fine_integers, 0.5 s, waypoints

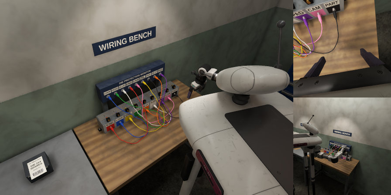R 690 -156 1027, 15 6 -99, 38 -93 0, 110. Base. Camera -212 439 1872, 73 -19 -65, -26 -97 -1
68972,-15599,102715,-30430,-5935,-2547,10973,0,0,0

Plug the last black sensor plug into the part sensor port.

done
